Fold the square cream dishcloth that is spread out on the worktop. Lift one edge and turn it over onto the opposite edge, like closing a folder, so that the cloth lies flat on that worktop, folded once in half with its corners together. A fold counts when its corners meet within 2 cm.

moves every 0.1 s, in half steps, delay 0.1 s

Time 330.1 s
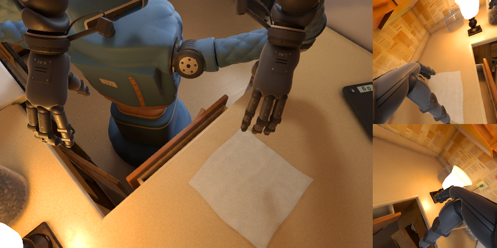C563 R452605305500600500482500402096t517487622i529606624m506607625r482607621e386584353 L545604314500600500518500598096t517513622i529394623m506393625r482393621e588611377

R498498502 L498498502
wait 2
Re498498498 Le502496498
Re496494498 Le504494500
R498500504e496492498 L498498504e506494500
Re496490498 Le506494500
Re496488498 Le508492500
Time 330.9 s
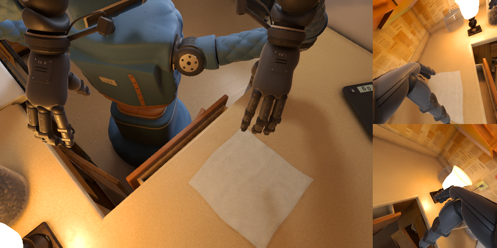C563 R452606305499600500482500402096t517487622i529606624m506607625r482607621e385582353 L545604314500600500518500598096t517513622i529394623m506393625r482393621e589610378

Re496486498 Le508492500
R498498502e496484500 Le508492500
Re496482500 Le508492500
Re496480500 L498500502e510490502
Re496480500 Le510490502
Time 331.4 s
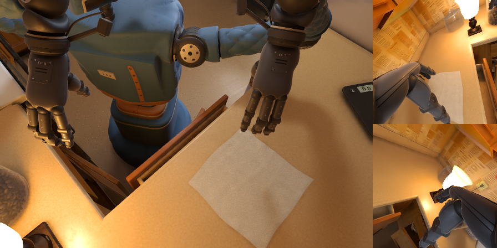C563 R452606305499600500482500402096t517487622i529606624m506607625r482607621e383576354 L545605314500600500518500598096t517513622i529394623m506393625r482393621e592607378

Re496478500 Le510490500
Re496476502 Le508492498
Re496478502 Le508492498
Re498480500 Le506494498
Re498480500 Le506494498
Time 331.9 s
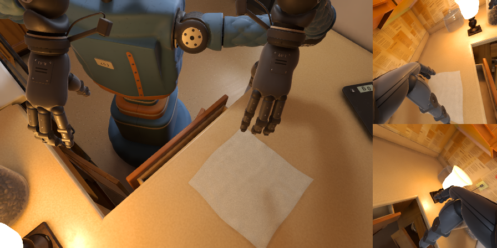C563 R452606305499600500482500402096t517487622i529606623m506607625r482607621e382569355 L545605314500600500518500598096t517513622i529394623m506393625r482393621e594605379

Re498478500 Le504496496
Re500476500 Le504498494
Re500476502 Le502502492
Re500478502 Le500504492
Re500480500 Le498504494
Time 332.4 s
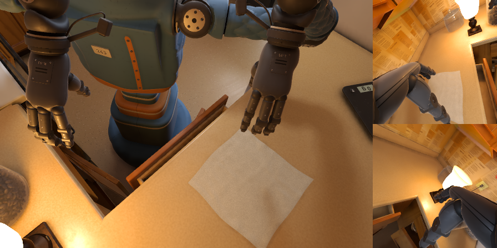C563 R452606305499600500482500402096t517487622i529606624m506607625r482607621e381562355 L545605314500600500518500598096t517513622i529394623m506393625r482393621e595606377

Re500478500 Le498504492
Re502478500 L500496504e496508492
Re502480500 Le494508494
Re502480500 Le494506496
Re502480500 L498496504e492504500
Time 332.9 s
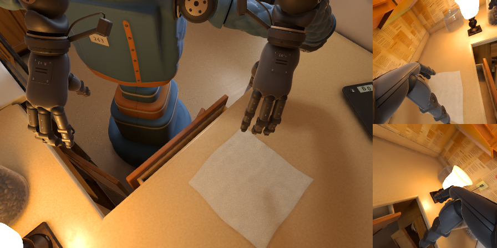C563 R452606305499600500482500402096t517487622i529606623m506607625r482607621e381556356 L546605314500600500518500598096t517513622i529394623m506393625r482393621e594608375

R500496504e502478498 Le492504502
Re504476498 Le490502504
Re504480500 Le492500506
Re502486500 Le494498506
R498496502e502490498 Le496498504
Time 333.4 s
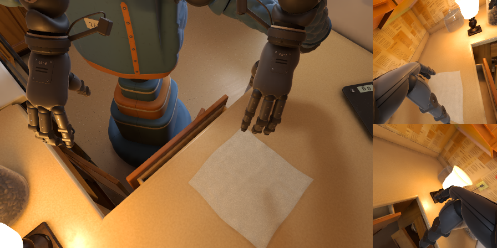C563 R452606305499600500482500402096t517487622i529606623m506607625r482607621e382550356 L546605314500600500518500598096t517513622i529394623m506393625r482393621e592609376

Re502490500 L498494502e496496504
Le496498502
hold
Re502498498 Le500496502
hold
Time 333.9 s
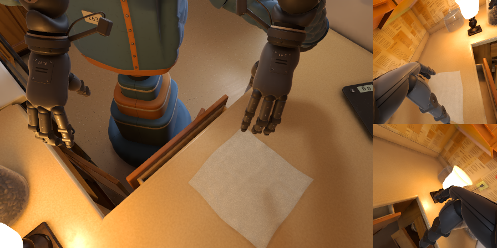C563 R452606305499600500482500402096t517487622i529606623m506607625r482607621e382548356 L545605314500600500518500598096t517513622i529394623m506393625r482393621e591609377

L498494504
hold
hold
R500498504498496500500 L500500500500508500500m500501500r500501500e504496508
R504500502498492500500r500499500 L500506498500518500500t500498501i500502501m500502500r500502500e506496514
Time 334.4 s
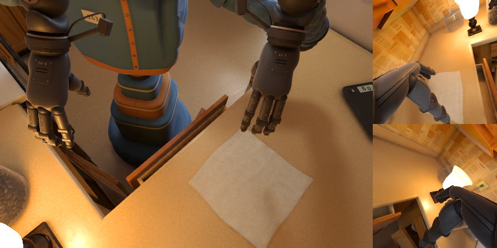C563 R452606305499600500483500401096t517487622i529606623m506607625r482607621e382547356 L545605314500600500521500598096t517513622i529394623m506393625r482393621e591609378

R506502502496486498500t500504501i500498501m500499500 L500510496498524500500t500496501m500501500
R508506502496482498500t500502501m500498500r500498500 L500514492498530500500t500498501m500502500r500502500
R510506500496480498500t500503501m500499500 L498516492500534500500t500495501i500502501m500503500r500502500
R512508500494478498500t500501500i500498500m500497500r500498500 L498516492500534500500t500498501i500503501r500502500
R514508502494478498500 L500516492500534500500t500497501i500504501m500501500r500502500
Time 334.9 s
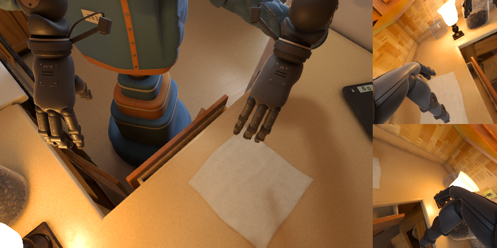C563 R455608304501600496501496400096t517491623i529603624m506605625r482604621e379550356 L546610311500600500548500588094t517507623i529398625m506397625r482397621e590613379

R514508502494478498500t500501500i500498500r500498500 L500518492500534500500t500499500i500501500m500503500r500502500
R514510500494478498500m500498500 L500516490498534500500t500496501m500501500r500502500
R512512500494478498500t500502501i500498501m500497500r500498500 L500516492498536500500t500493501i500499500m500502500r500503500
R512510500492478496500m500498500r500498500 L498518492500536500500t499500500i500498499
R514512502492478496500t500503500i500498500m500498500r500498500 L498516492500534500500t500496500m500502500r500503500
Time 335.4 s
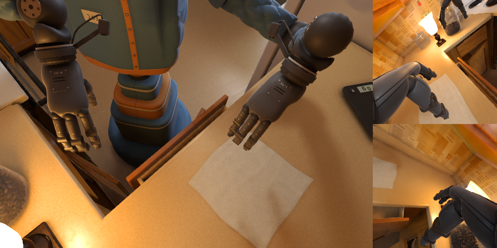C563 R460611304505599491522490403093t517492623i529601625m506601625r483602621e376554354 L546616308499600500575500566085t517502625i528402626m506399624r483400621e589614377

R516514503492478498500t500505501i500498500r500498500 L500516492500534500500t500502499i500498499m500502500
R516512501492478498500t500502500m500498500r500498500 L500516492500534500500t500499499i500502499m500505500r500503500
R516514501492478496500t500503500i500499500r500498500 L500516490498534500500t500501499m500504500
R516516501492478496500t500507501i500496501m500497500r500497500 L500516490498534498500t500495500i500502500m500502500r500503500
R516518501490478496500t499500500i500499500m500499500r500497500 L498518492500536498500t500486501i500506501m500504500
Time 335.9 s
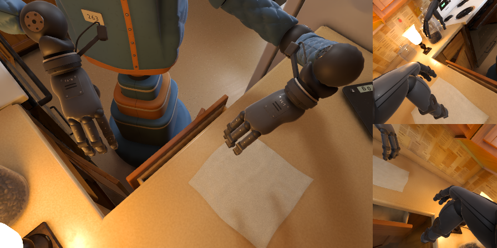C563 R465616303510598485542482411084t517498624i528598625m506599624r483598621e374559353 L547621304500600500592500538081t517501624i528404625m506404624r483404621e587613372

R518518501490480496500t500505500i500496500m500497500r500496500 L498518492500536500500t500499500i500501500m500501500r500503500
R520520501490480494500t500498499i500500499r500498500 L500516492500534500500t500497500i500503500m500502500e491492476
R522520501488480494500t500502499i500497499m500495500r500497500 L500516492500534500500t500504499i500499499m500502500r500502500e495482476
R520522501488482494500t500503500i500498500m500498500 L500516492500534500500t500501500i500499500m500501500r500502500e491484474
R520524501490484494500t500511501i500493501m500496500r500496500 L500516492498534500500t500496500i500501500m500502500r500503500e487488472
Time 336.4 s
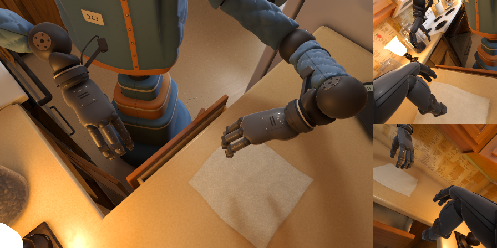C563 R471622302519596478557471423077t517501624i528594624m506594624r483594621e373567351 L547627301499600500600501505074t517497624i528406625m506407624r483407621e585610365

R520524501488486494500t499500500i500498500m500499500 L500516492498534500500t500499500i500502500m500502500e485490469
R520524501488488492500t500504500i500496500m500498500r500496500 L500518490500534500500t500498500i500501500m500501500r500503500e483492467
R520526499488490490500t500497499i500500499m500498500r500498500 L498516492500534500500t500490500i500505500m500504500e479494465
R520528499488494490500t500501500i500499500r500497500 L498516492500536498500t500499500i500504500m500505500r500503500e477492465
R520528501488496490500t500510500i500494500m500495500 L498516492498536498500e479488467
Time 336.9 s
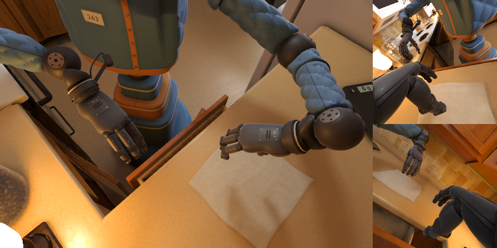C563 R478630301529591470562458433069t517505624i527589624m506591624r484589621e373581349 L547632298500600500596501471062t517490624i527411625m506411624r484411621e580608357

R520528501488496490500t500503500i500496500r500496500 L500516492498534500500t500499500m500501500r500503500e479490469
R518524501488498492500t500498500i500499500m500499500 L500514494500530500500t500492500i500503500m500501500e479492471
R518520505490498492500t500502500i500497500m500497500e504598510 L500512494500524500500t500501500i500499500e481492475
R516518505490498492500t500500499i500499500m500497500r500498500e505650528 L498510494500522500500t500498500i500503500m500503500r500502500e483490477
R510518500492500492500t500502500i500498500m500499500e518670549 L498510496500524500500t500503500e483488477
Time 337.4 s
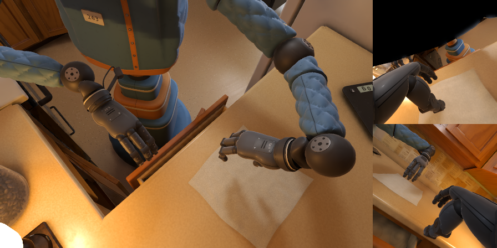C563 R484637301537585462560447440059t517510624i527584625m506586624r484586621e375607351 L548637295499600500584501446060t517490624i527412625m506413624r484414621e576605351

R508516500494502494500t500508499i500494500m500497500e540668565 L498510496500524498500t500498500i500501500m500501500e485484479
R508514500494502494500t499500500i500499500m500498500r500499500e557648576 L500508496498520498500t500501500i500501500m500501500r500501500e489480482
R506514500494500496500t500499500e563616574 L500506496498518500500t500500499e489482484
R502512500494500498500t500496500e552576560 L498504498500514500500t500496500i500503500m500502500
Re527536531 L496502502500506500500t500501500i500501500m500501500
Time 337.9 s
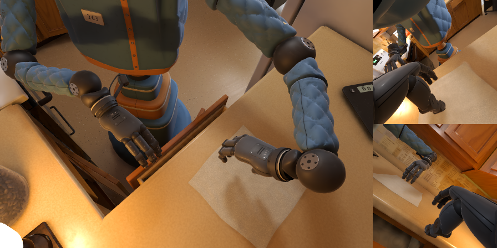C563 R486641300541581458557442442056t517511624i527583625m506584625r484584621e388642370 L548640293500600500572500431057t517488624i527415625m506416625r484416621e573601347

Ri500501500 L498498502i500501500
hold
hold
L498496504
R498496504
R498494506
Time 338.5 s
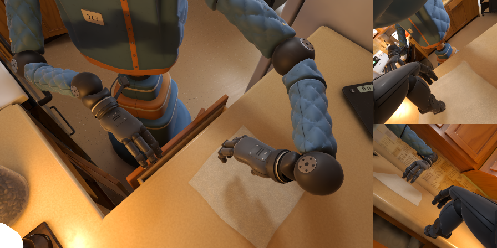C563 R486641300541581458557441442057t517510623i527583625m506584625r484584621e389643371 L548640293500600500572500431057t517490624i527416625m506416625r484416621e573601347

hold
hold
L498500502
L500518498e496494496
L500536496e494496494
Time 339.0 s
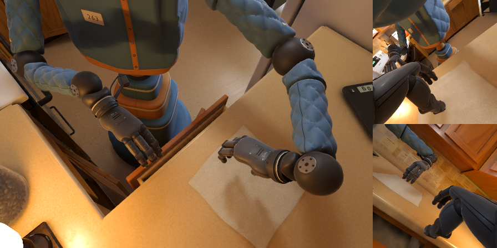C563 R486641300541581458557441442057t517510623i527583625m506584625r484584621e389643371 L548642293500600500572500431057t517490624i527416625m506416625r484416621e573600347

L500540496e490506492
L498536498
L500526500
L498516502
L498512504
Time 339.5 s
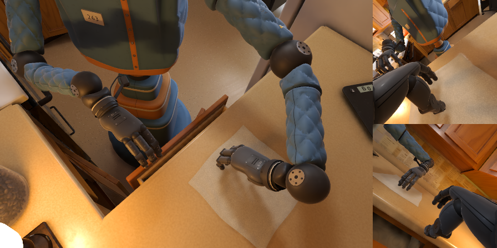C563 R486641300541581458557441442057t517510623i527583625m506584625r484584621e389643371 L548652292500600500572500431057t517490624i527416625m506416625r484416621e572602346

L498512504
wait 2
L498496502
hold
L498498504
L498502504
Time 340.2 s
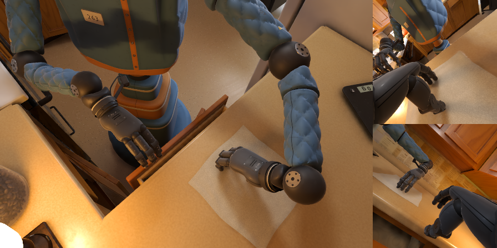C563 R486641300541581458557441442057t517510623i527583625m506584625r484584621e389643371 L548654292500600500572500431057t517490624i527416625m506416625r484416621e572603346

L498506504
L498504502
hold
hold
L480502507
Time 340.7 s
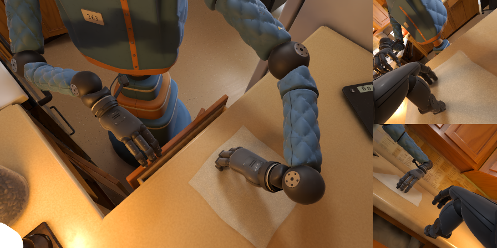C563 R486641300541581458557441442057t517510623i527583625m506584625r484584621e389643371 L548654292499600500572500431057t517490624i527416625m506416624r484416621e571604346

L460502511i500501500
L446502512500502500500
L437502514
L435502516500502500500
L437502514500502500500
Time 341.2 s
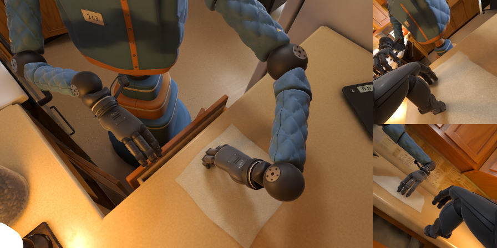C563 R486641300541581458557441442057t517510623i527583625m506584625r484584621e389643371 L536654294500600500571500430057t517491624i527417625m506417624r484416621e570606346

L446502512500502500500i500499500
L456502510500502500500m500499501e488502492
L474502509t499499500
Ri500499500m500499500r500499500 L490498506t499499500
R502500500 L498482504t500499499
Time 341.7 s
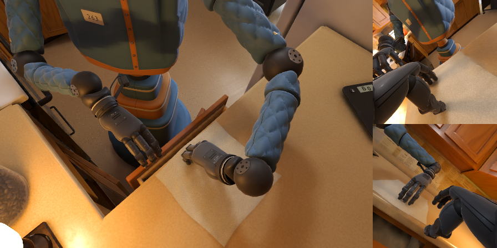C563 R486641300541581458557441442057t517510623i527583625m506584625r484584621e389643371 L525654296500600500570500429057t517491624i527417625m506417625r484416621e569606344

R504502498t500502500i500498500m500498500r500498500 L500464506498500498500m500499500r500502500
R504502496t500505500i500498500m500499500 L501454520492500494500t500499500i500501500m500501500r500501500
R506504494t500502500i500498500m500498500r500498500 L503456540486500488500t500498500i500502500m500502499r500502500
R510508492t500503500i500498500r500498500 L506470556483500481500t500495500r501506500
R510510490502500500500t501507500i500495500m500497500r500497500 L508486564481500479500t500498500i500502500m500503500r500502500
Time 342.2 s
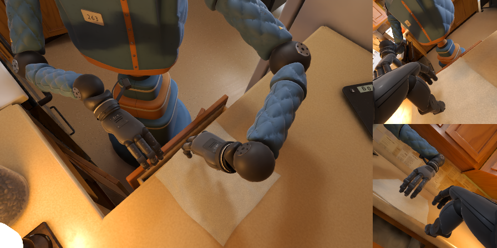C563 R488643299541581458557441442052t517513624i527581625m506582625r484582621e391643370 L526645301507599493570490429055t517489623i527418625m506418625r484417621e576602350

R510510488t500501500i500499500m500499500 L508494566479500479500t500497500i500502500m500501500r500501500
R512510488t500505500i500497500m500498500r500497500 L506494566477500479500t501494500i500504500m500502500r500501500
R512510490t500499500i500499500m500498500 L506496566477500479500t500500501i500501500m500501500
R510508490t500502500i500498500m500499500r500497500 L506500564479500479500t500495500i500503500m500503500r500503500
R508506492t500507499i500495499m500497499 L502512554481502479500t499500500m500502500
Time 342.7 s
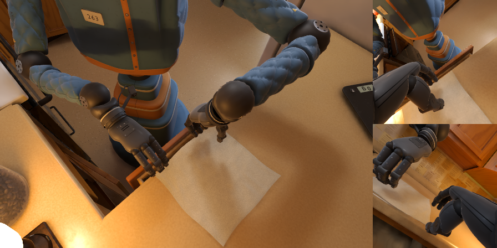C563 R492646295541581459557442442045t517517624i526577625m506579625r485578621e395641369 L529644318527592471565461435047t517484624i526421625m506420625r485421621e587597362

R506506494500500502500t499500500i500499500m500499500 L496520544483502479500t500497500m500501500r500502500
R504504494t500503500i500498500m500498500 L495520532486500486500t501492499i500505499m500502499
R502502496t500497500i500501500m500498500e502492492 L495516520490500492500t500499500i500501500m500501500r500501500
Rt500498500m500498500e500494494 L498508512494500496500t500495499i500504500m500502500
R500498502i500501500 L498500506498500498500t500504500i500499500
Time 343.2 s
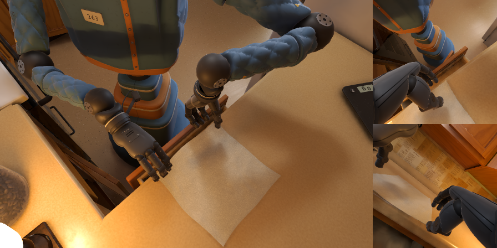C563 R494648293540582459557443442040t517520623i526575624m506576624r485576621e396640367 L529649327539582459557443441038t517478623i526425624m506423624r485423621e588598365

hold
hold
hold
hold
L498494502
L496494504
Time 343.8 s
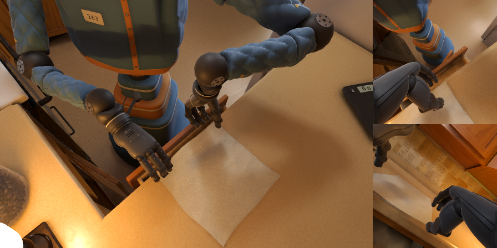C563 R494648293540582459557442442041t517518623i526576624m506576624r485576621e396640367 L529649327540582459557443441041t517482623i526424624m506424624r485424621e588598364

hold
hold
hold
R498502502t500499500i500501500m500501500r500501500 L498500502t500501500
R496508500t500497500i500503500m500503500r500502500 L498506500t500502500i500498500m500499500r500499500
R496512496 L498512498
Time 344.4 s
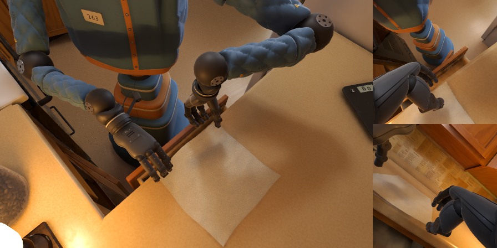C563 R494649293540582459557442442042t517518623i526576624m506576624r485577621e396640368 L529649327540582459557443441042t517482623i526424624m506424624r485424621e588598364

R498516496r500502500 L496516498
R498522500 L496524498
R498528502e512516514 L498528500
R498526502e515518519 L498524502
R500520502e512512512 L498518504
